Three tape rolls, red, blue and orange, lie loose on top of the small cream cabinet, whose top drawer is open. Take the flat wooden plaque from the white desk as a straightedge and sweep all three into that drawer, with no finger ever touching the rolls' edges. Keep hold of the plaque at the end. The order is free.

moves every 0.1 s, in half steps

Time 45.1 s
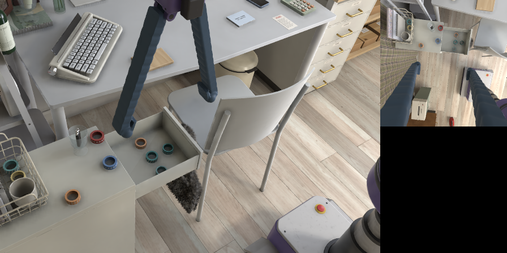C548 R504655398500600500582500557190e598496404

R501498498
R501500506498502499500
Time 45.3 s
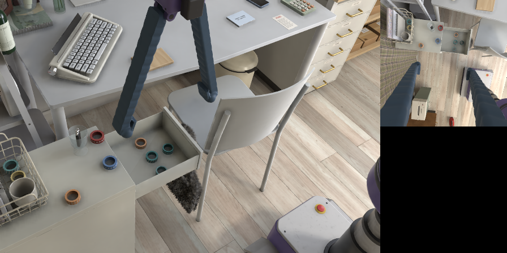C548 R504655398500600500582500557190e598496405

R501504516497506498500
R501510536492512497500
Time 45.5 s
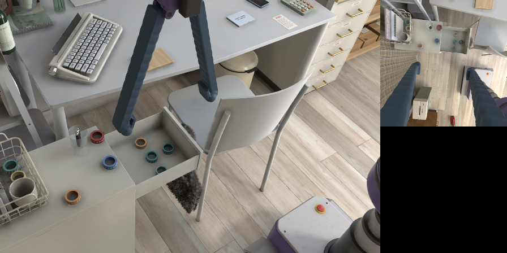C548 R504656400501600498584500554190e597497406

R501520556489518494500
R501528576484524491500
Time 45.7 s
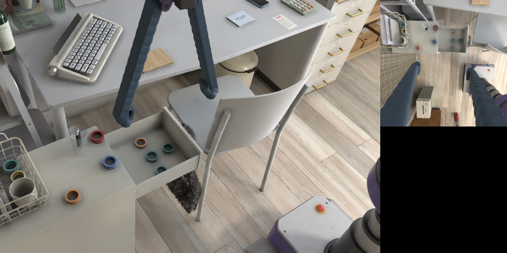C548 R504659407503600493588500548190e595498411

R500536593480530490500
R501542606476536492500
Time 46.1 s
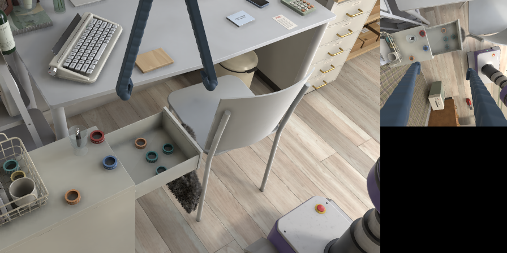C548 R504668430506596474597500524190e587508433

R499546607477536498500
R503546610476536499500
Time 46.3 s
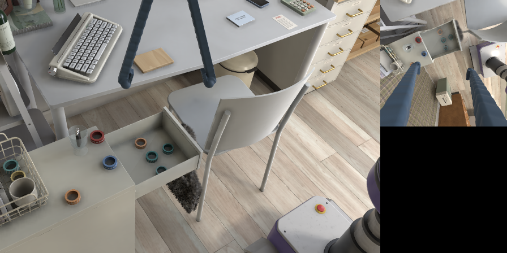C548 R504673442504593464599500510190e585514446

R501546608476536499493
R499548607476538499500
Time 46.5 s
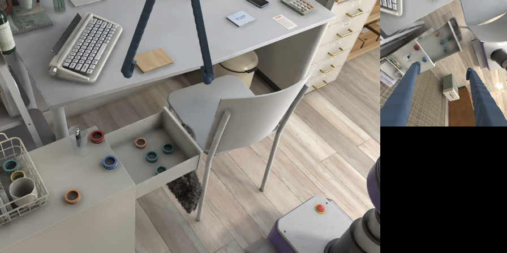C548 R503679454499589455600499497185e585521459

R499546607478538503484
R499544607477536508500
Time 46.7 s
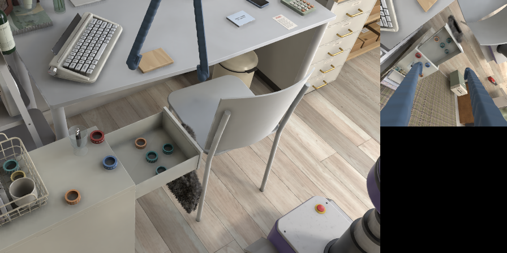C548 R503684466492585448599499483174e586529472

R499544607477536508489
R500546610477538508500
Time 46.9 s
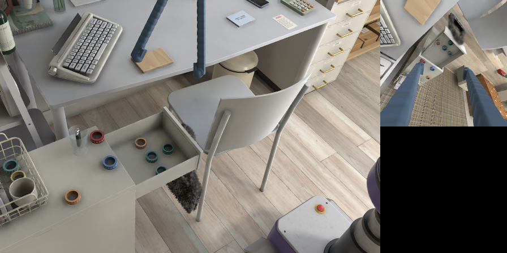C548 R503689478482579442595499470163e589537485

R499544607477538510488
R498540609479538514500
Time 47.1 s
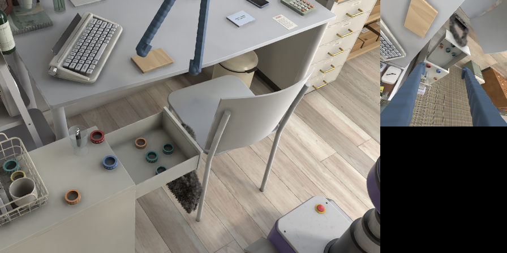C548 R502694490471573438590499457151e593546497

R499538612479538514487
R499538612481538516500
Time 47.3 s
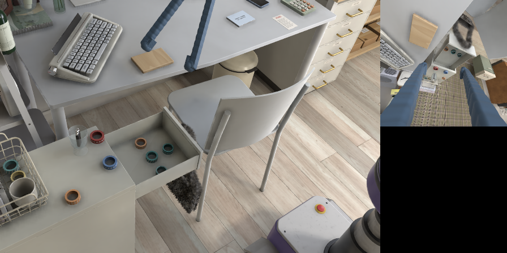C548 R502699502459566437584499445139e598554507

R499536612482538517486
R499534612484538518500
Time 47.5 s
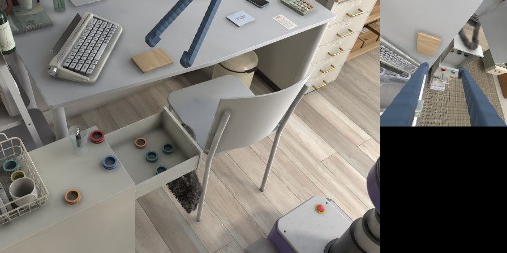C548 R502703514447559438576499434126e604563516

R497534610484538518500
R498534596487534518500
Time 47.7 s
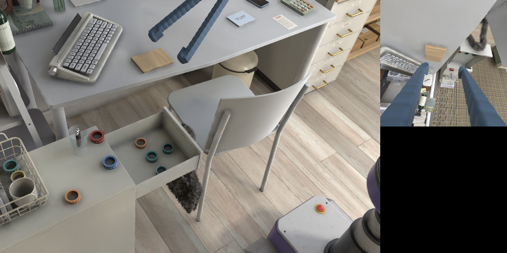C548 R501707526436551442567499425126e610572524

R498530579491528516500
R499526554494520511500
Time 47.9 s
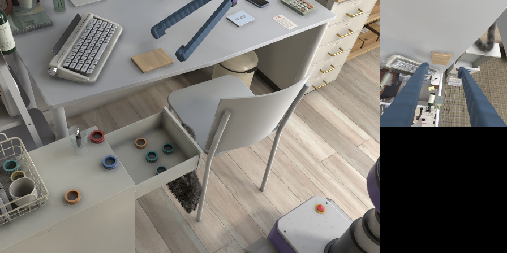C548 R501710534429546446560499420126e615580529

R498522529497512508500
R499514512
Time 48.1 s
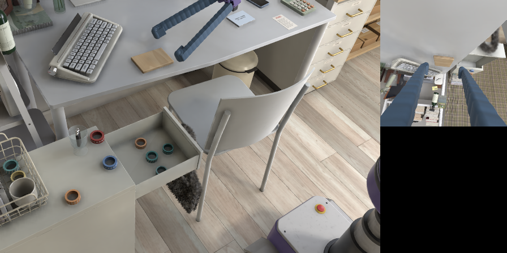C548 R501713537427544448558499418126e617585531

R500504503502504501500
hold
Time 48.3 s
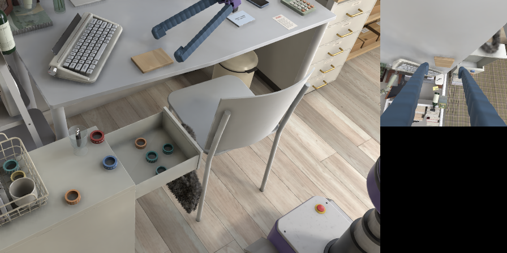C548 R501713537426544449557500418126e617586531

hold
hold
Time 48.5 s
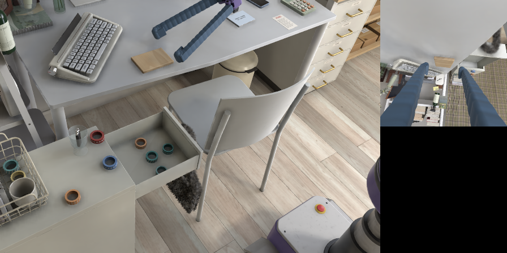C548 R501713537426544449556500417126e617585531

hold
hold
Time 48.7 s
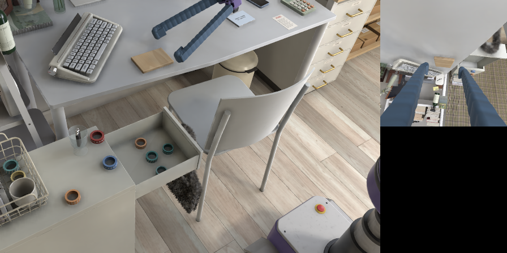C548 R501713537426544449556500417126e617585531

R501492496
hold
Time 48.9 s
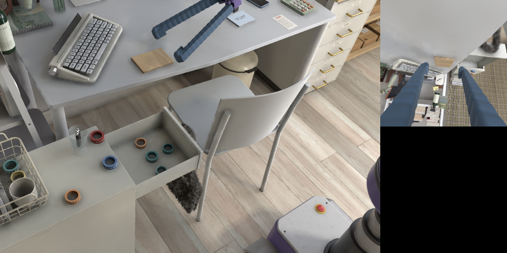C548 R501713537426544449556500417126e617584531

hold
hold
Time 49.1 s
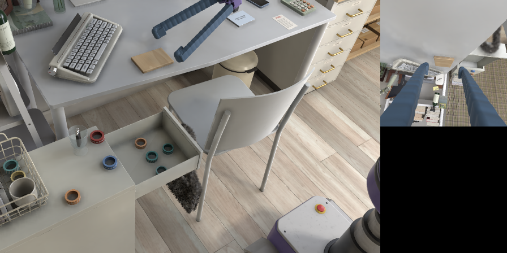C548 R501713537426544449556500417126e617584531

R497504500500500500497
R493512500500500500493
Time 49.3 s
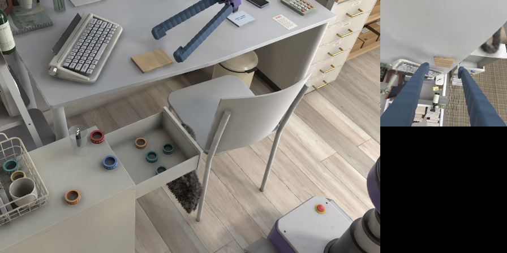C548 R501714537426544449557500418119e617584531

R488524496
R484530491
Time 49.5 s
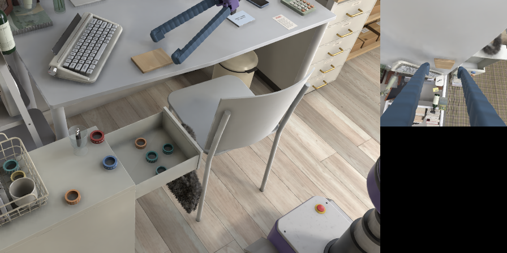C548 R499717536426544449557500418119e616588531

R487528490
R492522494
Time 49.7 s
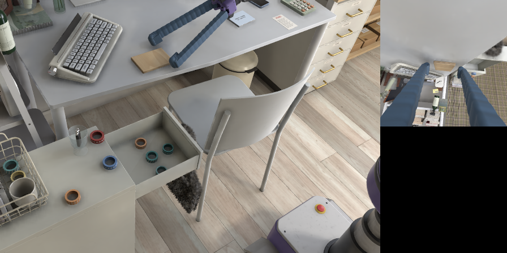C548 R498720536426544449557500418119e614591530

R500514497
R501506498500500500497
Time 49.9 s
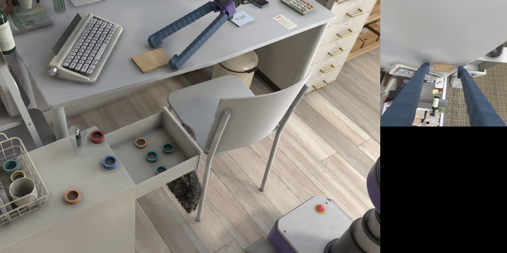C548 R498722535426544449557500418118e614593530

hold
hold
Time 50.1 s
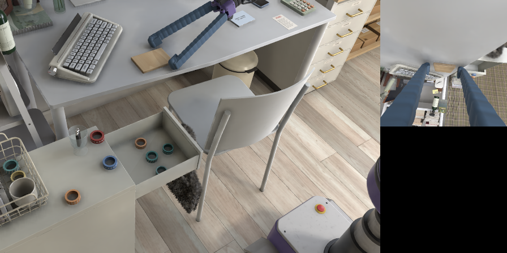C548 R498722536426544449557500418116e614593530

hold
R501500496498500499490
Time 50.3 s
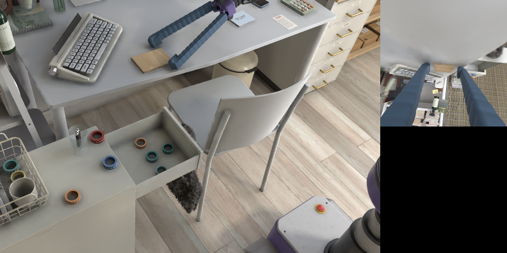C548 R498722536426544449557501418112e614593530

R501500496498500499490
R501502496498500499460
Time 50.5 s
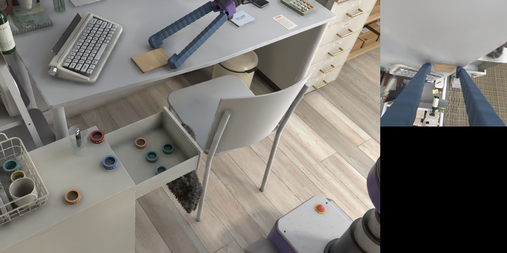C548 R498722536426544449557501418107e614593530

R501502496498500499490
R501502496498500499460
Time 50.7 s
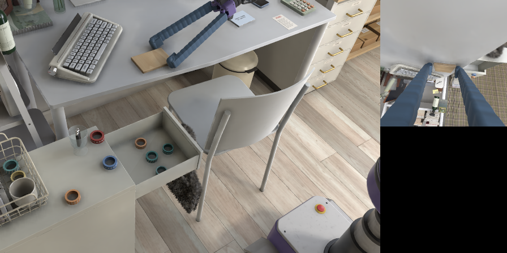C548 R498722536426544449557500418097e614593531

R501502496498500499460
R501502496498500499490
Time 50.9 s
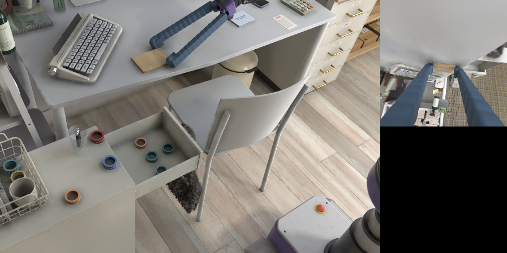C548 R498722536426544449557501418089e614593531

R501502496498500499490
R501500496498500499490
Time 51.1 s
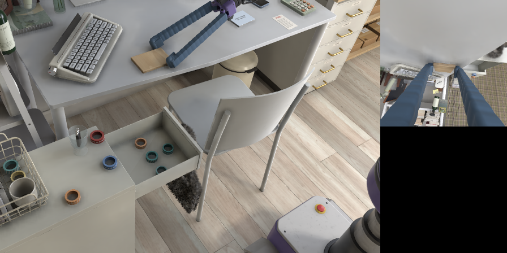C548 R498722536426544449557500418089e614593531

R501490496498500499490
R501478496
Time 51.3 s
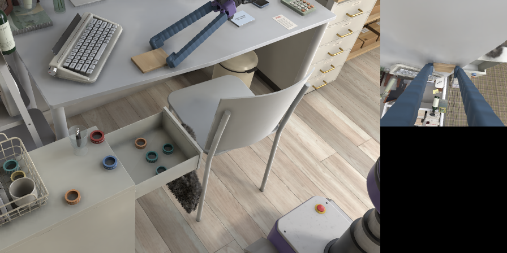C548 R498721536426544449556500417089e614592530

R500458497
R501446498
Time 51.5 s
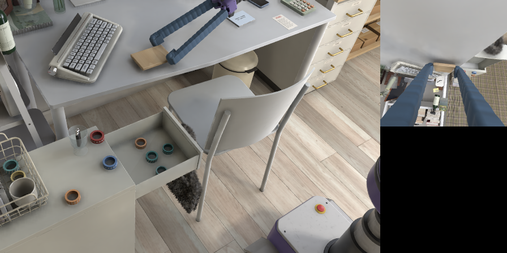C548 R498716535426544449556500417089e614589530

R501450498
R501464498500498500500
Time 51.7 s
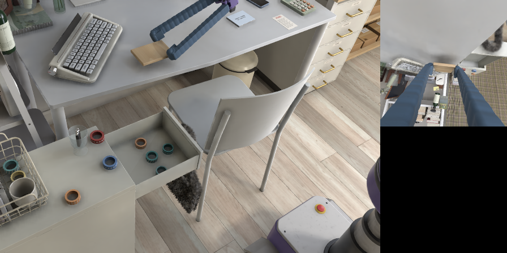C548 R498712535426544449556500417089e615584529

R500480500
hold
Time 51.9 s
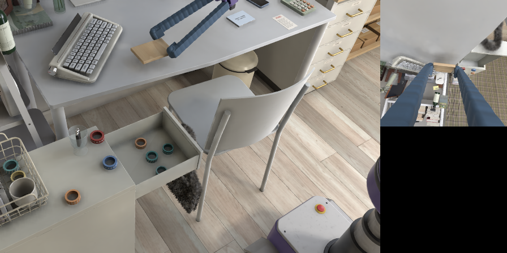C548 R498710536426544449557500418089e615582529

hold
hold
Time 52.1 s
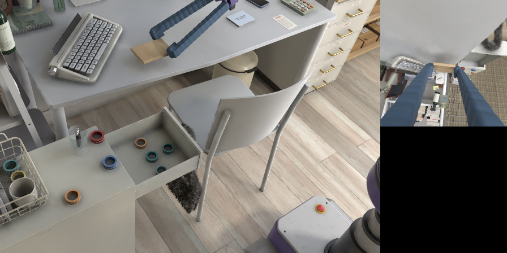C548 R497711536426544449557500418089e615583529

hold
R503488492502496497500
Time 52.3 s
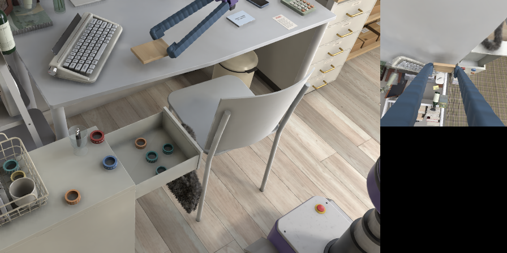C548 R498711535426544449557500418089e615583529

R505478484506490492500
R506470472512480484500
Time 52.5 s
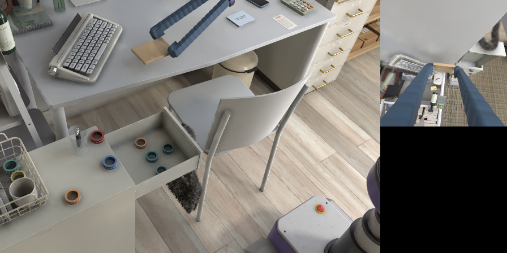C548 R498708533430548447561500421089e614580528

R504466461518470479500
R500466450525462474500
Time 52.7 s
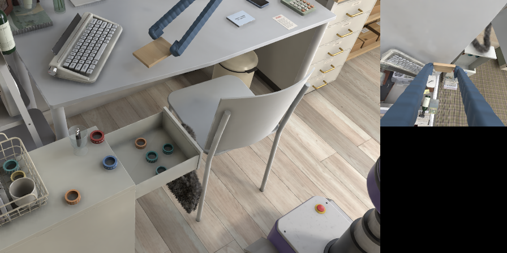C548 R499705529442558443570500429089e610574525

R494466441532454471500
R488468436536450472500
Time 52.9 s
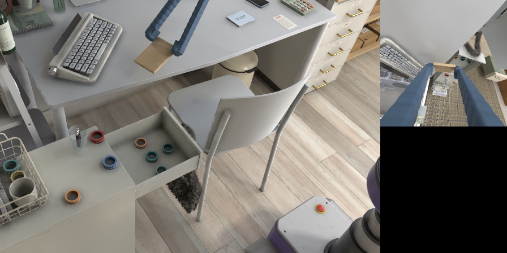C548 R498702522459570442582500442089e603569517

R480472437538452476500
R472478437539452482500
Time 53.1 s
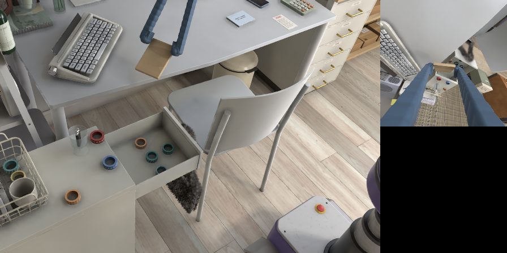C548 R495699516475581447591500458089e594565508

R464478438539450484500
R456482439538448489500
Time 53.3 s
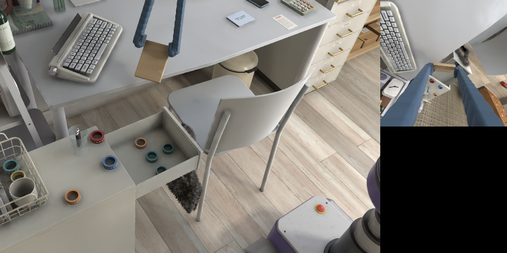C548 R491697509489589456597500475089e585563497

R449486444540446493500
R445488446538446499500
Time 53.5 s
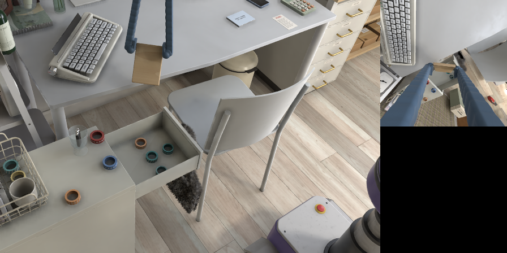C548 R486696504499595468600500496089e577563486

R437488448538446503500
R434490448535444506500
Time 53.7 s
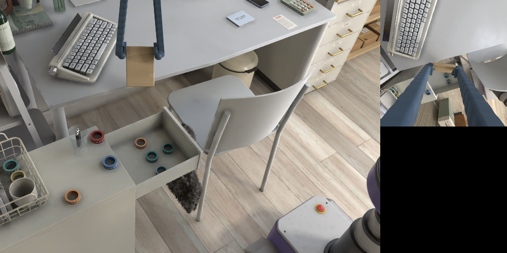C548 R479696498503598482599500517089e570562474

R432490447533444510500
R436490442529444512500
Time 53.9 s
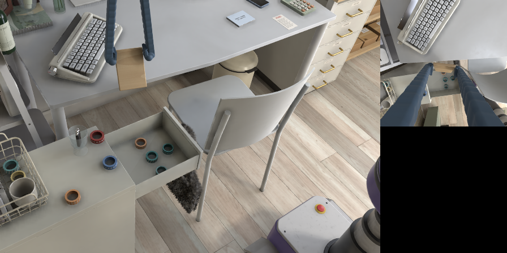C548 R472695492502600494593500537089e566559463

R435490436526442515500
R437488430525440516500
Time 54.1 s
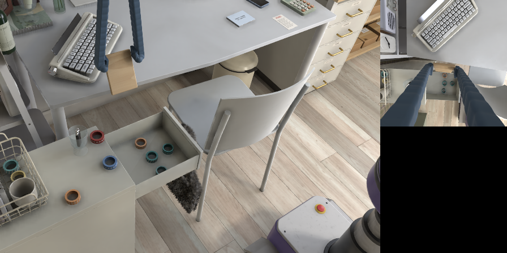C548 R464695485497600503582500557089e565553454

R441486426521440518500
R445486424517442520500
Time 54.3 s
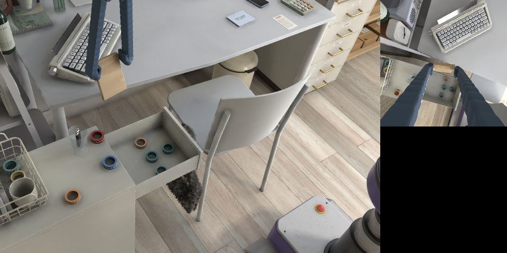C548 R458693477489599510568500574089e565546444

R449492422513442520500
R454500425510444517500
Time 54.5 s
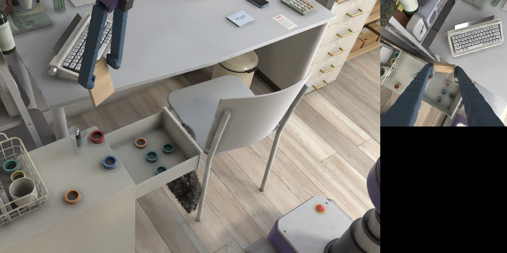C548 R452693469479597512550500587089e567539438

R459506434507450518500
R469518452504462515500
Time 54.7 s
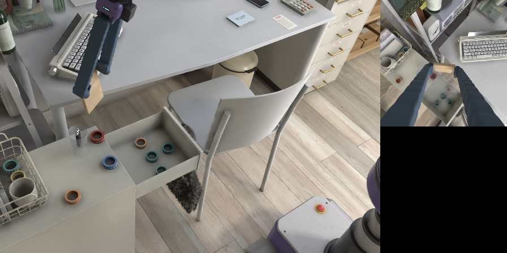C548 R448695462471595511534500594089e568536435

R481524466500474510500
R490526480499484504500
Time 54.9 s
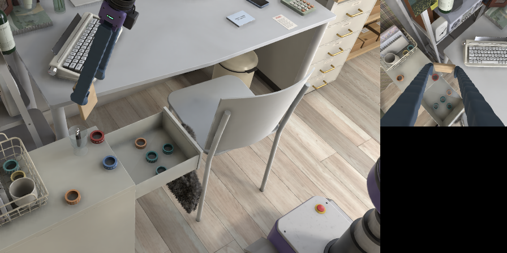C548 R446698459468594508526500597089e568536434

R496520492
R500506497
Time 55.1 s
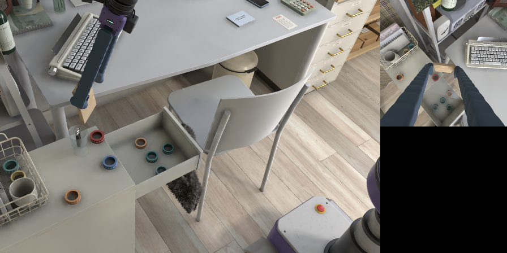C548 R446700458468594508524501597089e567537434

hold
hold
R503496500
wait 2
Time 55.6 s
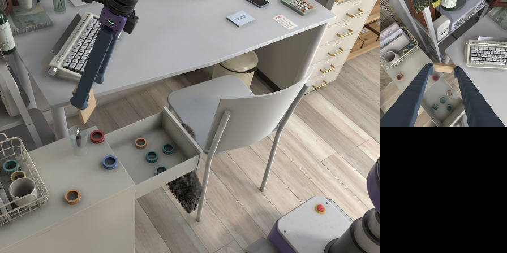C548 R446700459468594507525501597089e567538434

R503498500
hold
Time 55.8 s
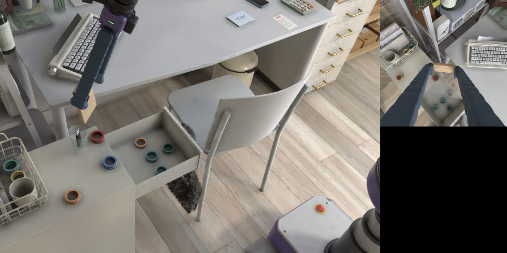C548 R446701459468594507525501597089e567538434

hold
hold
R501504498
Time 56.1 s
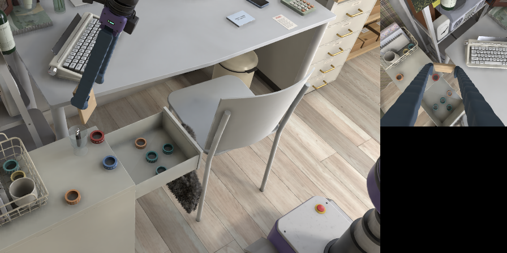C548 R446701459468594507525501597089e567538434

R500516497
R501532496502498501500
